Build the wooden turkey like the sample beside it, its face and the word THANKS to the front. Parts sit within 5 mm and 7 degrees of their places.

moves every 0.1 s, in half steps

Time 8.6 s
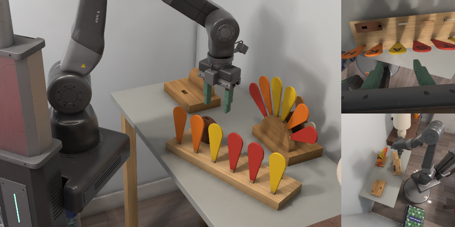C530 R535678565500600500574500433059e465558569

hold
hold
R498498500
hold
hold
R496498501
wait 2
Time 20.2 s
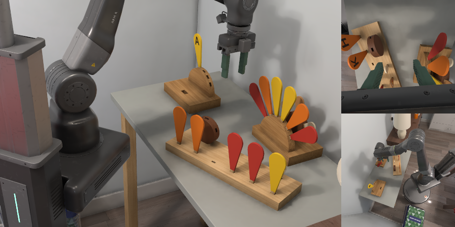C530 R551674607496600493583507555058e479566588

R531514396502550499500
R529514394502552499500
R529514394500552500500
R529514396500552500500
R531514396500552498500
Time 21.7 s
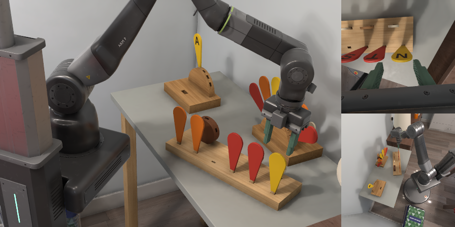C530 R574688531493600506575509434058e504580554

hold
hold
R498498501
hold
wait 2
R499500504
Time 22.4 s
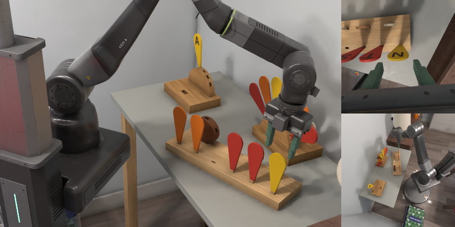C530 R574689529493600506574509433058e505580553

R499500506
hold
R498498501
hold
hold
R500514502500502498500
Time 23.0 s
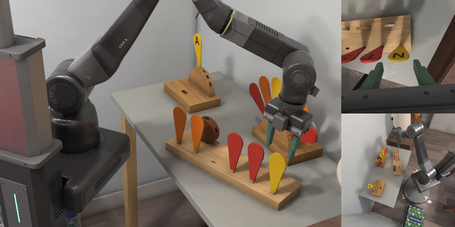C530 R574689530493600506574509433058e505580553

R501532504
R499544504
R499546506
R497538503
R497526503
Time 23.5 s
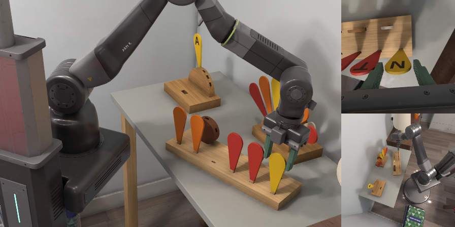C530 R575700531494600506573509432058e509584553

R496512501
hold
hold
R500498500498500500460
R500498502498500500460
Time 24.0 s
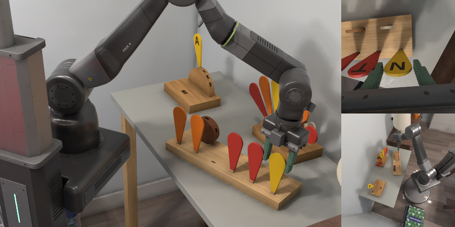C530 R574701531494600506573508432058e509585553

R498498501500500500460
R498498500500500500460
R498498500500500500490
R498500501500500500490
R498500501500500500490
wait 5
R498474500
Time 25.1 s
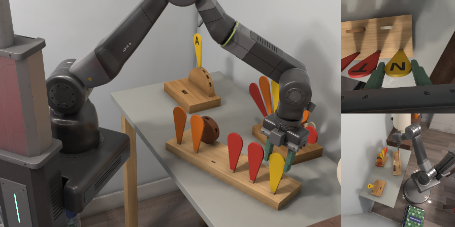C530 R574701531494600506573508432050e509585553

R500448502
R499434512502498499500
R499438529502492499500
R496440557505480497500
R493444583507466496500
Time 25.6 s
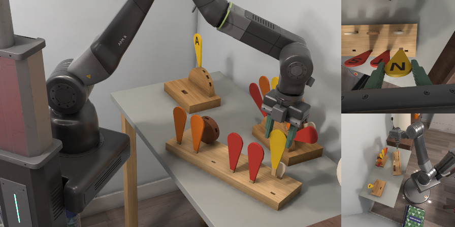C530 R574685539495600508580509440050e502578557

R483450599508454494500
R476458603508446494500
R471470606505440495500
R469480608505438495500
R467488607505436495500
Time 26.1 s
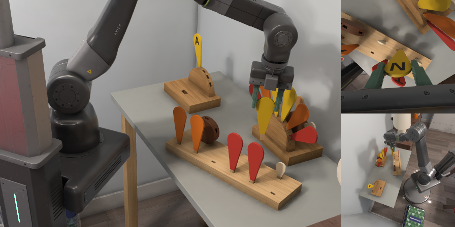C530 R568676567495599511599506489050e492571568

R465490607504436493500
R464494609504436493500
R466494609506436493500
R465496607505436495500
R465496607503436495500
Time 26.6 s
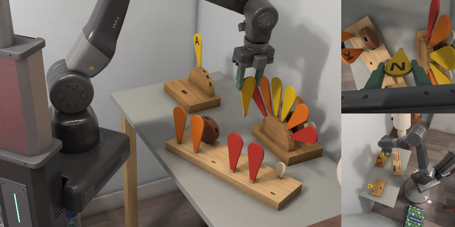C530 R560675593495599511591500542050e485567579

R465496607504436493500
R465496607506436493500
R465496607506436493500
R467496607506438493500
R465496607506438493500
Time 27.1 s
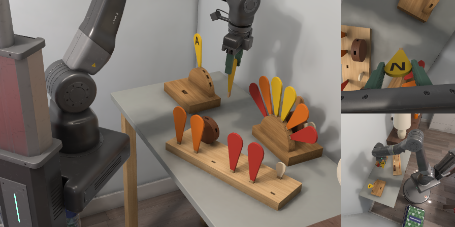C530 R550675625494599512547492588050e479567590

R465496607506436493500
R465496607504436493500
R465496607504438493500
R465496607506438493500
R465496605506438493500
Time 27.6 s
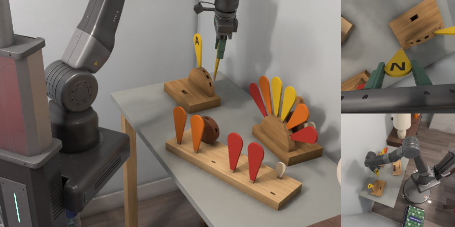C530 R541674653493599512489488599050e476570602

R468498595506444493500
R471498583505452495500
R477498564503462495500
R484498547503472497500
R490498524502486499500
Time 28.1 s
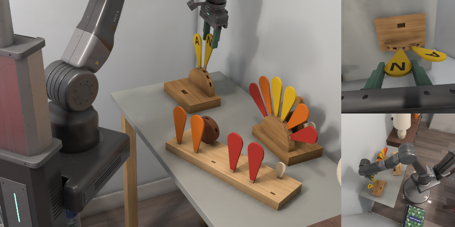C530 R536674672493599512454486588050e475574612

hold
hold
R499498498500500500500
R499500498
R500506500
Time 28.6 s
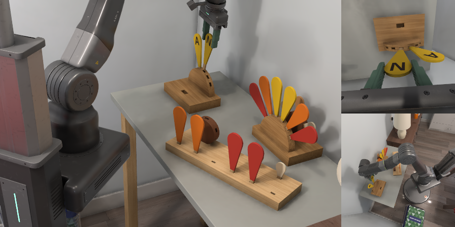C530 R536674672493599512453486587050e475574612

R500510502
R500512502
R498514501
R496520501
R495524503
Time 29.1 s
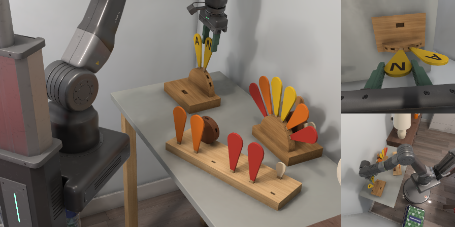C530 R535679673493599513453486587050e476576614

R495524503
R497520503
R498510501
hold
hold
R498502500500500498510
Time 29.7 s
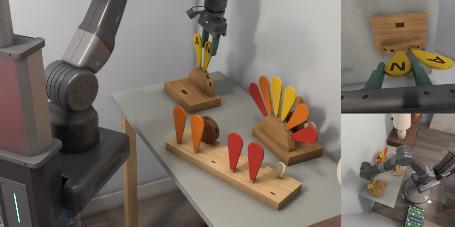C530 R535682674493599513453486587050e477577616

R498502500500500498508
hold
hold
hold
hold
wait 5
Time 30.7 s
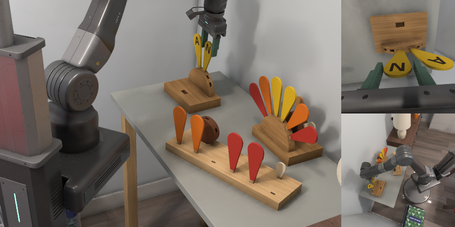C530 R535683674494599513453486587058e477577616

R497498495
hold
hold
hold
R499484498
R500468494500502500500
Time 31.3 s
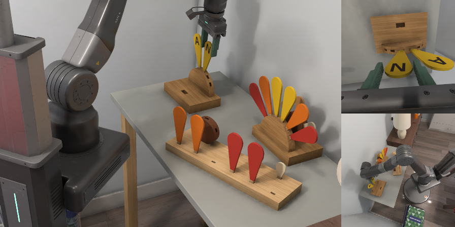C530 R535682673494599513453486587058e476577615

R500448484500510502500
R498440468499522504500
R493446445499542506500
R489464423498562508500
R486488408496576509500
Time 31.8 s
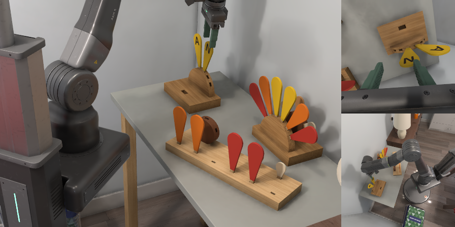C530 R534669662494599514482485597058e471569605

R486506401493582511500
R484516401493584511500
R486520401491584510500
R484522399491584510500
R485524397491584510500
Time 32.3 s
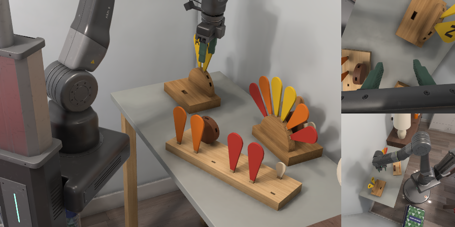C530 R531673636494599512556493583058e467563592

R485524397492584508500
R486524400492584508500
R486524400492584508500
R486524400492584508500
R486524400492584508500
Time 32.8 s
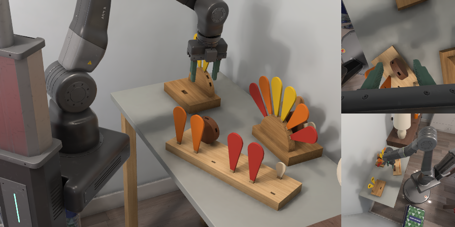C530 R528680609494599510598504520058e465560582

R484524399490584508500
R484524401490582508500
R484524407492578506500
R488522418493568504500
R490518435493556502500
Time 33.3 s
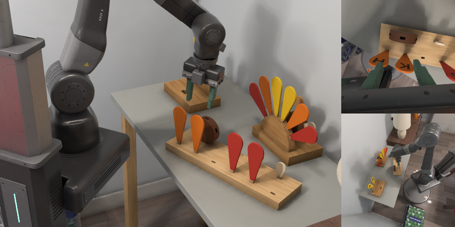C530 R524687584494600507586509449058e466559575

R492512457495538503500
R494506474498524501500
R497502487
R497500495498502500500
hold
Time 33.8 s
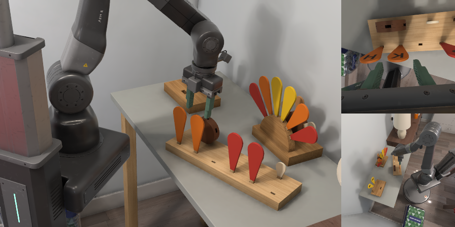C530 R523689577494600506573509433058e467559573

hold
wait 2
R500500502
R499500504
hold
hold
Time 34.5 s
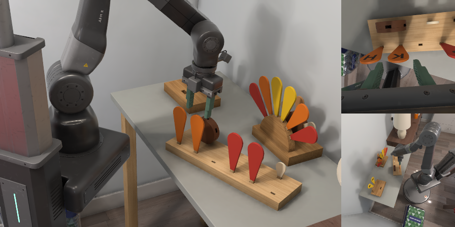C530 R523689577494600506574509433058e467559573

hold
R498514501500502500500
R497532503
R497546503
R497548503
R495540503
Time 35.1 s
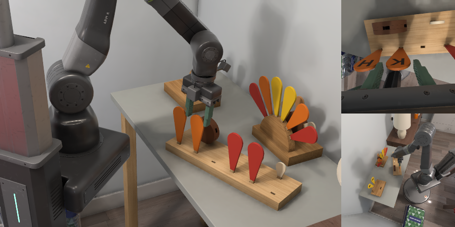C530 R523697578494600506573509432058e474562576

R495526503
R498512501500500500500
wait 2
R498498500500500500460
R498498500500500500460
R498498500500500500460
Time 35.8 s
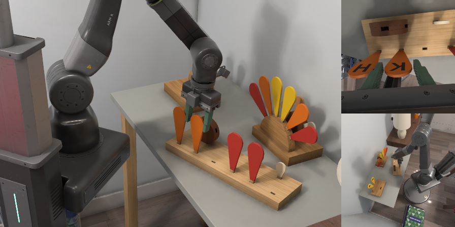C530 R523701578493600506573509432058e478564577

hold
hold
R498500501500500500490
R498500501500500500490
R498500501500500500490
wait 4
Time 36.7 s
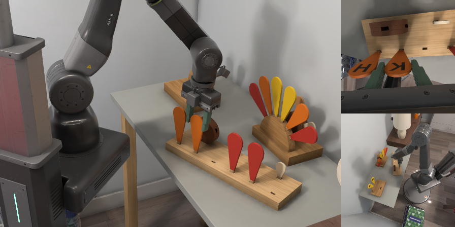C530 R523701578493600506573509432050e478564577

R498486500
R498468501
R497446503502498500500
R499430512504494501500
R498420532512482503500
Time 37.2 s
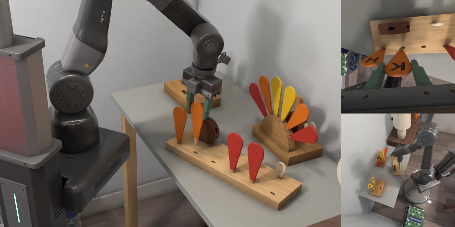C530 R523689580492599508575511435050e469560574

R496416557519466507500
R492422572525452508500
R492436580528440505500
R500460582529432499500
R510480581529426491500
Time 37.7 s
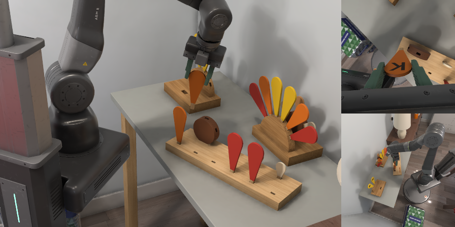C530 R522673600481595523596523484050e461558574

R520498577529422485500
R522506574528422480500
R525510572526422478500
R525510572525422475500
R527512573525424475500
